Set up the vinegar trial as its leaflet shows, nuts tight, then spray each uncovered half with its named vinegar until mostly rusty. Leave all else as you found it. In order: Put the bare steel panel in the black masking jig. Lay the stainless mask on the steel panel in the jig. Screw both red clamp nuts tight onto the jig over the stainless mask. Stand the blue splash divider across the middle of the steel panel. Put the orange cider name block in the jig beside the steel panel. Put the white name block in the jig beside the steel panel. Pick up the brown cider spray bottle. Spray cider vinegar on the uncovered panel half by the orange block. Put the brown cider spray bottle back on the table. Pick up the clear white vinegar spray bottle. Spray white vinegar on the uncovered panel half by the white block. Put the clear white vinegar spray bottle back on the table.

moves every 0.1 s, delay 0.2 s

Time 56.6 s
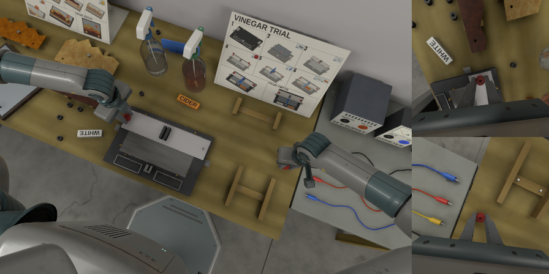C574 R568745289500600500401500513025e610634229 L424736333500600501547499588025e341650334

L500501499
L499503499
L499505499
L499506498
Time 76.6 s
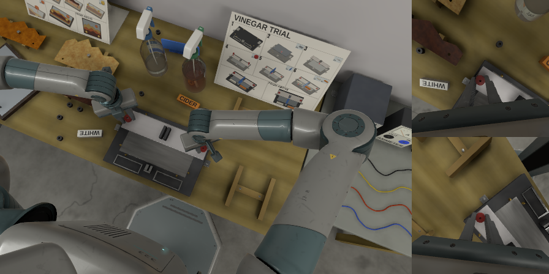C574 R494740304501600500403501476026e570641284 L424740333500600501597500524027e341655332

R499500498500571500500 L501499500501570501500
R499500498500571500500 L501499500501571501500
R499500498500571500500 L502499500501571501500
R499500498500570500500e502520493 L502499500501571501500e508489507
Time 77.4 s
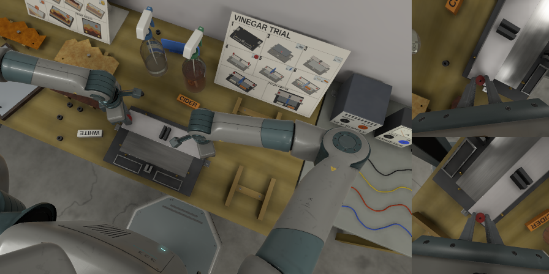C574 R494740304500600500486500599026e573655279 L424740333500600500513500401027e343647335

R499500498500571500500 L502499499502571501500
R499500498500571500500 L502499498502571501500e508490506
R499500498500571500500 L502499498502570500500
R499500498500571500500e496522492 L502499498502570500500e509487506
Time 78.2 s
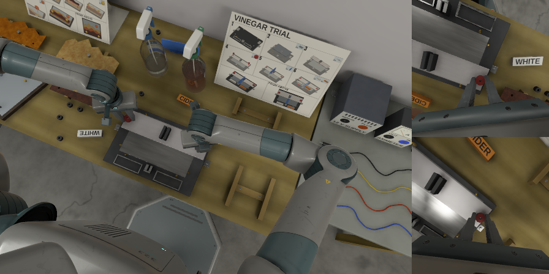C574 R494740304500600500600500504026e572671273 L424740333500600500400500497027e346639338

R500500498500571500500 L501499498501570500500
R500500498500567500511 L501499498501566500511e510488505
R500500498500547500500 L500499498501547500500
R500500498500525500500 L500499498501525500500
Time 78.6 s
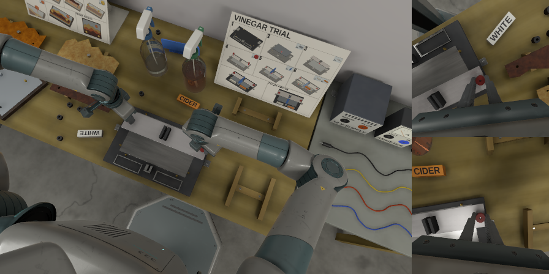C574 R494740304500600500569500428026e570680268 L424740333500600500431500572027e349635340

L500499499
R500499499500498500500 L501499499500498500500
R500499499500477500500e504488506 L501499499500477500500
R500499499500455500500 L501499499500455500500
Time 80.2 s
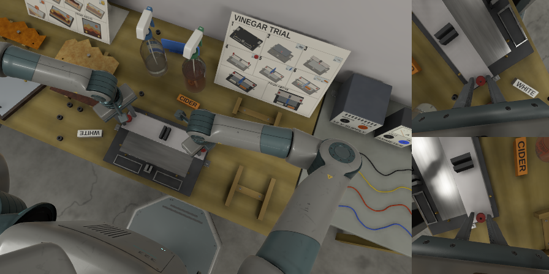C574 R494740304501600500567500574037e573663276 L425740333500600501432500426038e345644337

R501499498499432500500 L501499498501431499500e498510497
R501499498500431500500 L501499498500431499500
R501499499500431500500 L501499498500431499500
R500499499500431500500e497477509 L500499499500431499500e498510496
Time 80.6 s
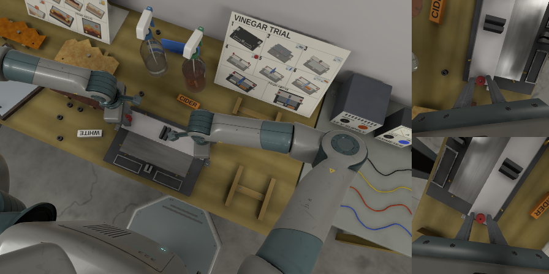C574 R494740304500600500492500600037e573656279 L424740333500600501508501400038e343648335

R500499499500431500500 L500499499500432500500
R500499499500431500500 L500499499500432500500
R501499499500431500500 L501500498500431500500e499512497
R501499498500435500500 L501499499501435500500
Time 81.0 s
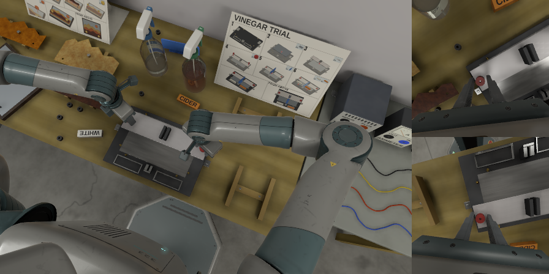C574 R494740304500600500421500561037e572649282 L424740333500600501579500438038e342651334

R501499498500454500500 L501499499501454500500
R500499498500476500500 L501499499501476500500
R500499499
R500499499500499500463 L500499499500498500463
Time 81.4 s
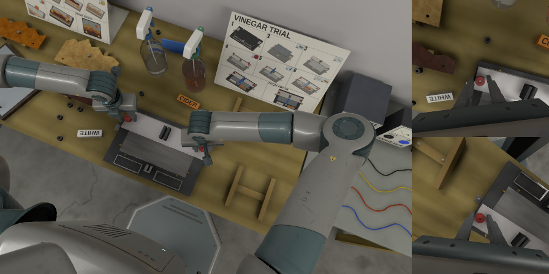C574 R494740304500600500400500491037e570643284 L425740333500600501600500508038e342655332

hold
hold
hold
R499499499500504500500 L501499498500504499500
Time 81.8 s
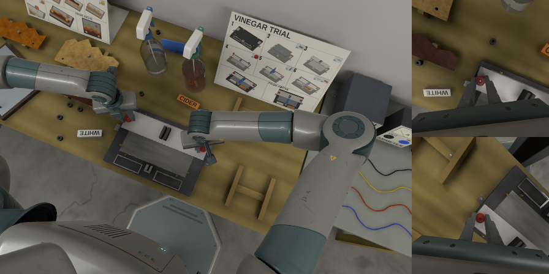C574 R494740304501600500401501484026e570642284 L424740333499600501599501516026e342655332

R499499499500522500500 L501499498500523500500
R499499499500544500500 L501499498500545500500e503491504
R499499499500561500500 L501499498500561500500
R500499499500568501500e504518493 L501499498500567500500
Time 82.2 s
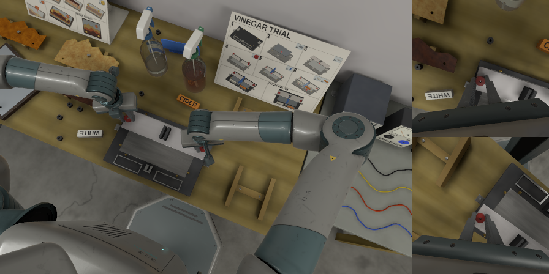C574 R494740304501600500400501497026e570643284 L424740333499600501600501502026e342655332

R500499499500569500500 L501499498500568501500
R500499499500569500500 L501499498500569501500e506489506
R500499499500569500500 L501499498500569501500
R500499498500569500500 L501499499500568501500
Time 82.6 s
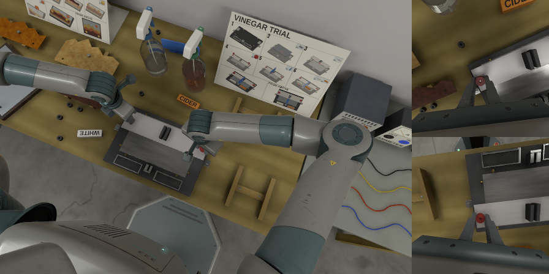C574 R494740304501600500427501569026e572648282 L424740333500600501572501431026e342652334

R500499498500569500500 L501499499500568502500e507488507
R500499498500568500500 L501499499500568502500
R500500498500568500500 L501499499501569502500
R500500498500568500500e501521492 L501499499501569502500e508488507
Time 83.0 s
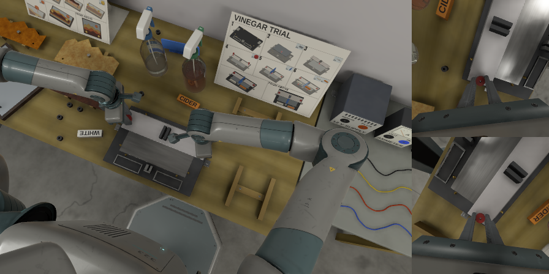C574 R494740304501600500501500600026e573656279 L424740333501600501499501400026e343648335

R500500498500569500500 L501499499501569502500
R500500497500569500500 L501499499501568501500
R500500497500568500500 L501499499501568501500e510486507
R500500497500568500500 L501499499501568501500
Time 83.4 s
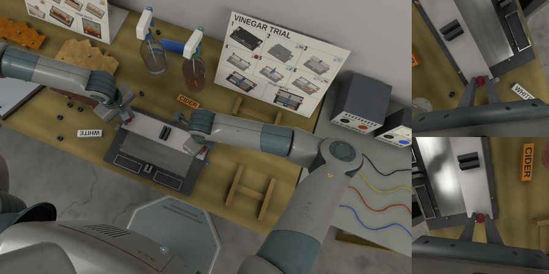C574 R494740304500600500573500568026e573663276 L424740333501600500426501432026e344644336

R500500497500568500500 L501499499502569501500
R500500497500568500500 L501499499502569501500
R500500497500569500500e494523491 L501499499502569501500e510488506
R499500497500569500500 L501499499501570501500
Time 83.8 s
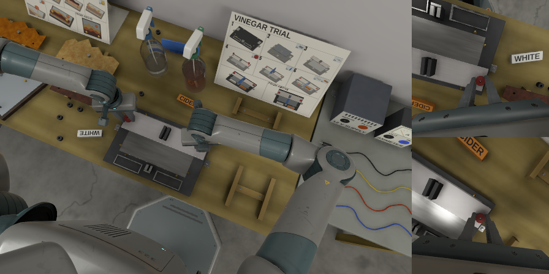C574 R494740305500600500600500494026e572672272 L424740333500600500400500506026e346639338

R499500497500570500500 L501499499501571501500
R499500497500567500500 L501499499501569501500e510486506
R499500497500552500500 L501499499501553501500
R499500497500534501500 L501499499501535501500
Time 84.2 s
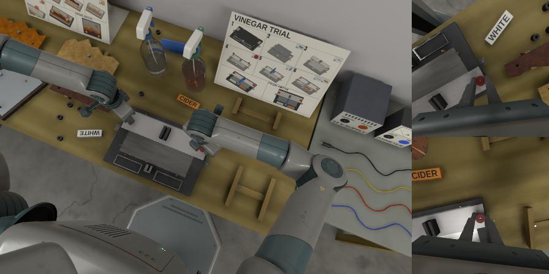C574 R494740304501600500566500425026e571679269 L424740333500600500434500575026e348635339

R499500497500521501500 L501499499501521500500
R499500497500515501500 L502499499501516500500
R499500497500514501500 L502499499501515500500
R499500497500514501500 L501499499501515500500
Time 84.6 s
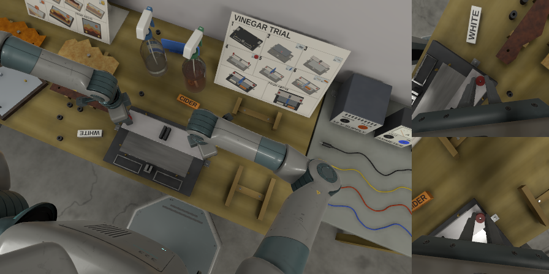C574 R494740304501600500534500406026e569685267 L424740333500600500465500594026e350633340

hold
L501499499501509500500
hold
hold
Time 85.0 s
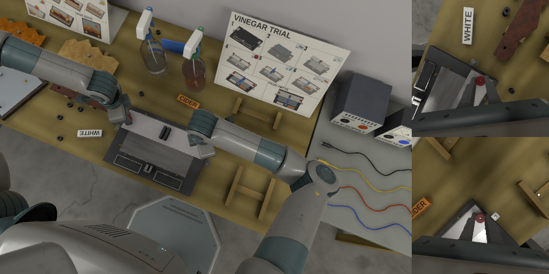C574 R494740304501600500525500403026e568686266 L424740333500600500474500597026e350632341

R500499499500500500500
hold
hold
hold
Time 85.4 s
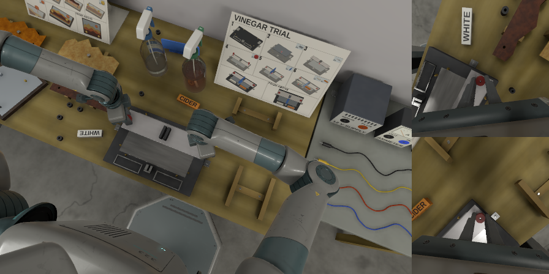C574 R494740304501600500524500403026e568686266 L424740333500600500476500597026e350632341

R500499499500499500516 L502499499501504500516
hold
hold
L500499499500501500500
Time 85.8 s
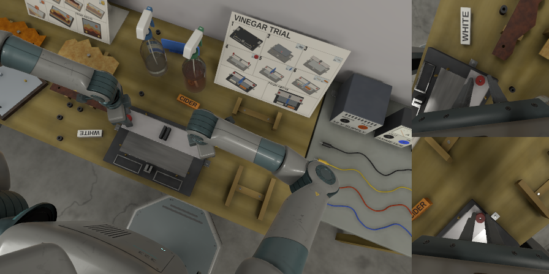C574 R494740304501600500524500403040e568686266 L425740333500600501478499598042e351632341

hold
R501499498
L500498498
R501490498500504501500 L501489499500499500500
R500479499500506502500e505487506 L503477501500497500500
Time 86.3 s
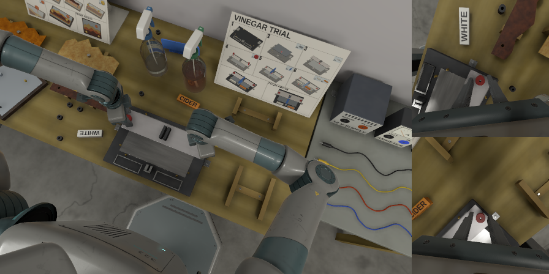C574 R494740304501600500525500403042e568686266 L425740333500600501480499598042e351632341

R503466505503510507500e518476502 L509460507501486501500
R506459512506514513506e529475491 L515447514501473502496
R510464522508518519500 L522442521502459503500
R512476530509520523500 L526444525502451503500
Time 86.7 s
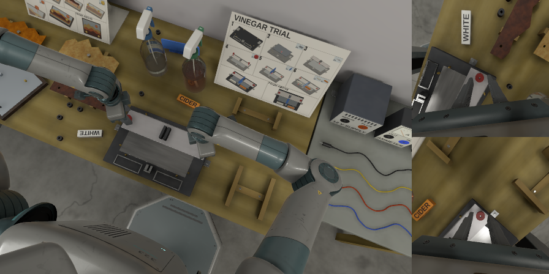C574 R494734305498600501519501402042e570682267 L425734334500600501475499597042e350628340

R510490535508521525500 L527450526503447503500e530473509
R508498538508521525500 L527455528504446503500e532473509
R504503538506520526500 L527460528505446503500e535476509
R503506539505519527500 L527464529506446502500e535479508
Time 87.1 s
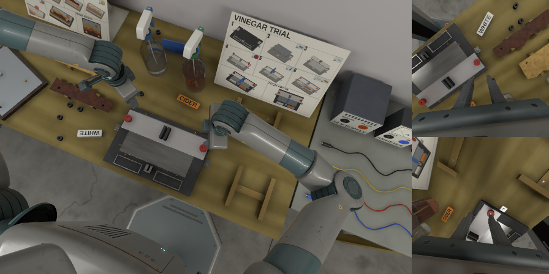C574 R498725314476596513495512401048e581681257 L433715342496600502429495571038e356619343

R502508539504519528500 L527468529506447502500e536481507
R501510540503518528500 L528470531507447501500e538481506
R496515540502516527500 L530473532508446501500
R490521540501514525500 L531475534508446501500
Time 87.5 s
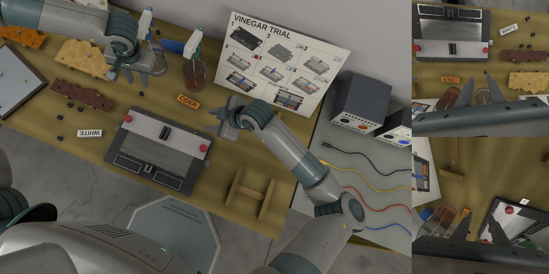C574 R499727328452583527468512406048e583689245 L443702352490599504401490513038e368610345

R484523532501510518500 L533479537509446501500
R482521522 L534483541510447501500
R486513511 L537492546511448501500e558498504
R492506504 L539504551511450500500e563506503
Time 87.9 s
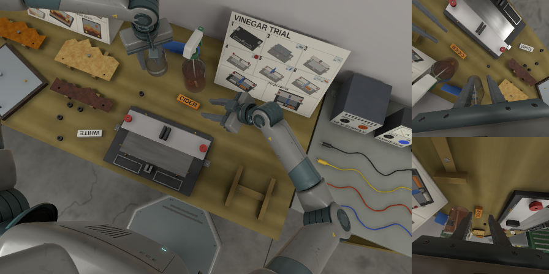C574 R497733341435566537451500413048e578699241 L453694364486599505414490451038e382605347

L537520553509460500500
L534535553507472500500
L528547550504485500500
L522555547
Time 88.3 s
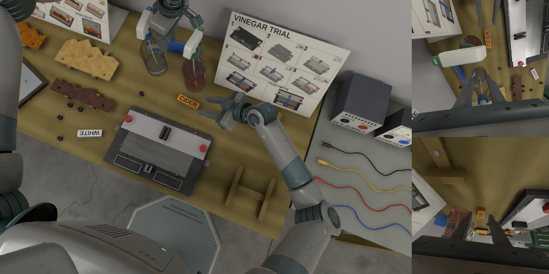C574 R493736345434564539449499414048e574702242 L466694382481598506457497410038e402606348

L516559541
L511560535
L506552525
R499499499 L501540515
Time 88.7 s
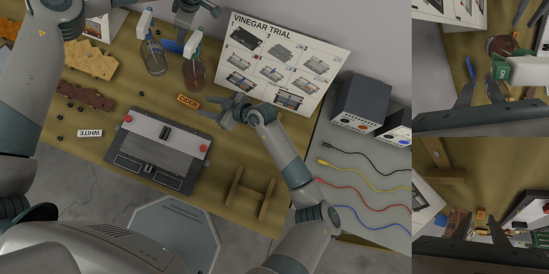C574 R493736345434564539449499414048e574702242 L476711398480598505470499405038e420622348

L498524507
hold
L497503500
hold
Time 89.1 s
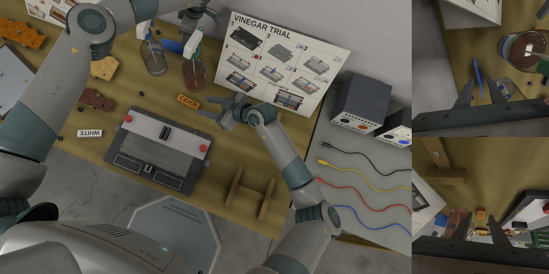C574 R493736345434564539449499414048e574702242 L477726405480598506469499405038e430636346

hold
hold
hold
hold
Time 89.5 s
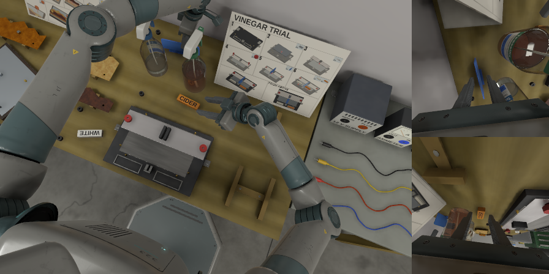C574 R493736345434564539449499414048e574702242 L477727406480598507469500405038e429636346

R498499499 L498499498
hold
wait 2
R492502502500499500494 L491504503501497500494
R486506505500497500500 L484511507501495500500
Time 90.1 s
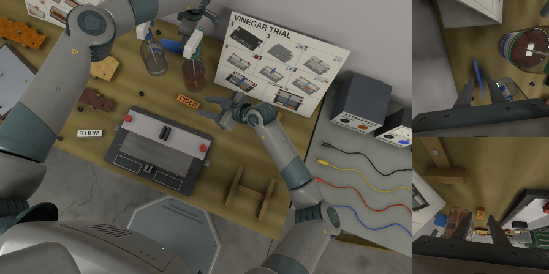C574 R493736345434564539449499414048e574702242 L477727406480598507469500405038e429636346

R481509508 L481518509500494500500
R481511509500497499500 L484521508500496499500
R483511507 L490521504
R487509505 L493518501500499500500
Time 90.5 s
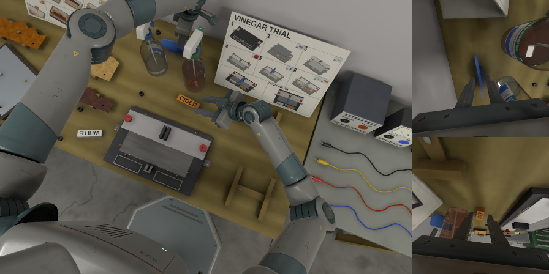C574 R488739346433564537451499413042e571703244 L472731408480598506474500404032e428639346

R491507503 L496511499
R494504502
R496502501 L499500498501500500500
hold
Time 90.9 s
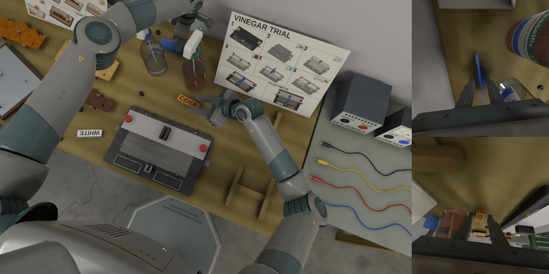C574 R484742349433565536453500412042e567704248 L470738409480598505475500403032e429644345

hold
L498498498500500500468
hold
hold
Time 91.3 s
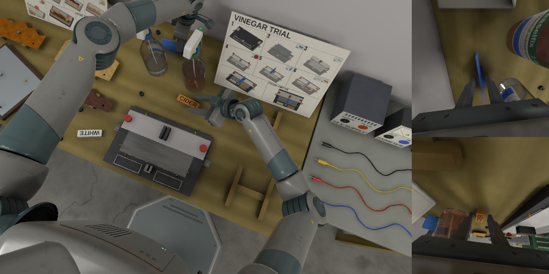C574 R484743349433565536452500412042e566705248 L470738409480598506475501403029e429644345

hold
R500499499500500500460
R500499499501500500460
R500499499501500500475
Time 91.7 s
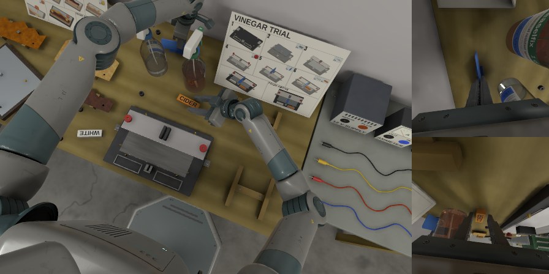C574 R484743349433565536452500412039e566705248 L470738409480598505475500403003e429644345

hold
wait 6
L501486497
L503473496
L506453494
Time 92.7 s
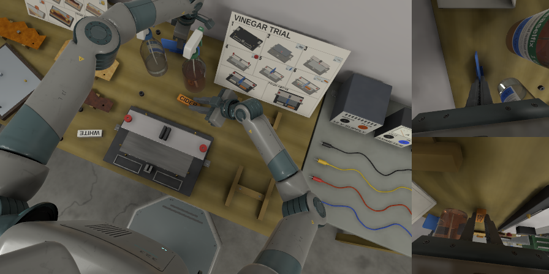C574 R484743349433564537452500412024e566705248 L470738409480598505475500403003e429644345

R499499499500500500500 L508441491
L510430490
L511426488
L512425487e505456497
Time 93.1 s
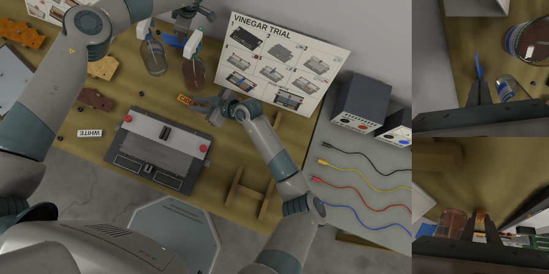C574 R484743349433564536452500412024e566705248 L472725408480598506475501403003e426635347

L512425487
L511425487500497500500
L511425485500494499500
L509426482500490499500
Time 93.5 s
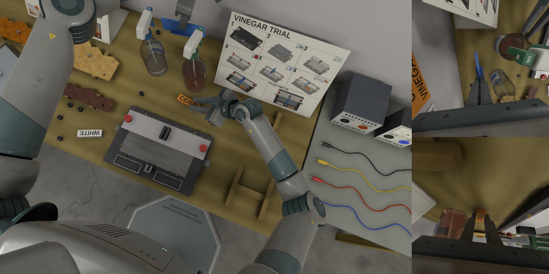C574 R484743349433564536452500412024e566705248 L476700405480598506475501403003e425619347

L506428478500487498500
L500431470500485498500
L492436462500483498500
L482447452500481498500
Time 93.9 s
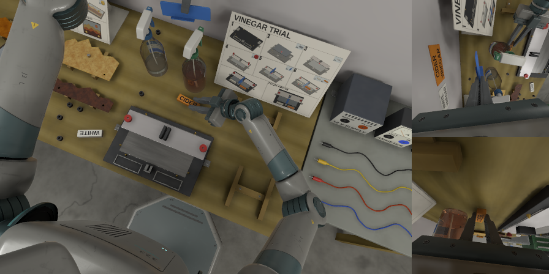C574 R484743349433564536452500412024e566705248 L480675399481598504485501401003e425605344

L473459445499479498500e453464495
L464475439499478498500e444470496
L459489437498477499500e441477495
L457502436498476499500
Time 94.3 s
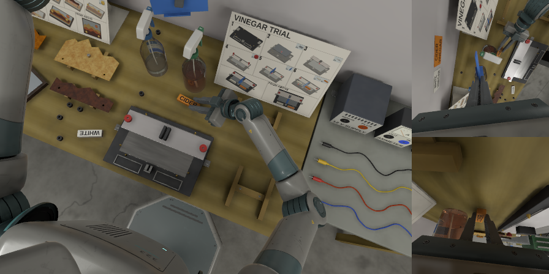C574 R484743349433564536453500412024e566705248 L476656385483599501506503400003e412590342

L457511436498476499500
L460520436498475499500
L464527436498475500500e455501495
L470534437498475500500e464504496
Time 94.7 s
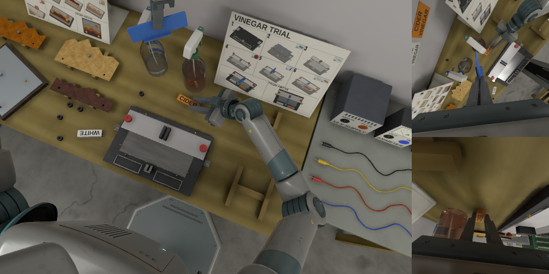C574 R484743349433564536452500412024e566705248 L462654364485599497533502406003e391583340

L476540438498476500500e473506498
L482546440498476500500e483511502
L488551443497476501500e493513505
L494556447497477501500
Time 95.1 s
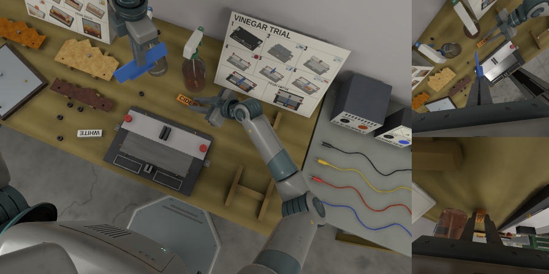C574 R484743349433564536452500412024e566705248 L451665343487599492559501419003e377583338

L500559451497479501500
L504561454498480501500
L506562457498482501500
L507563458499483501500e532530516
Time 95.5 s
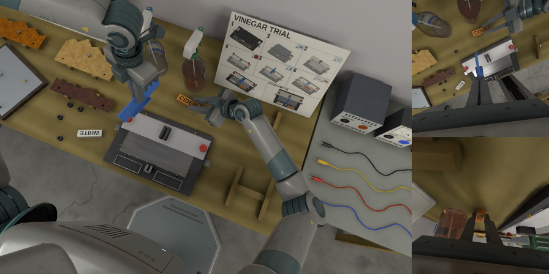C574 R483743349433564536452500412024e566705248 L449683324489598486579500438003e376588340

L507563460499485501500e534534516
L506562464499489500500e535537514
L505558470499493500500e526547514
L503547479e516551511
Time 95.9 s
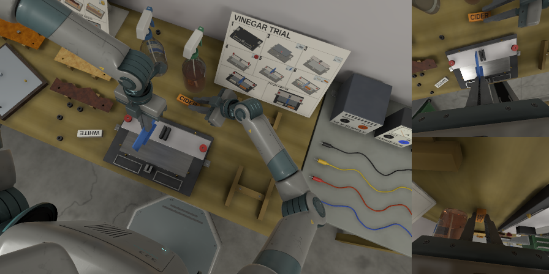C574 R484743349433564536452500412024e566705248 L451706310491598482590500456003e387598346

L502534487500498500500
L501519494
hold
hold
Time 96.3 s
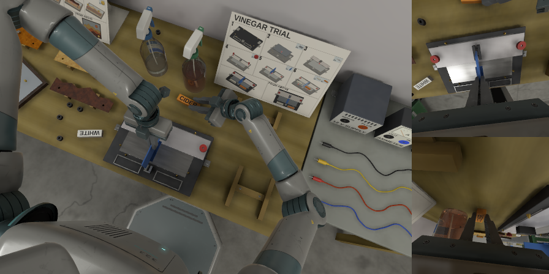C574 R484743349433564536452500412024e566705248 L452723302492598481592500462003e394613350

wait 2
L499499499
L499500500
hold
L500500500
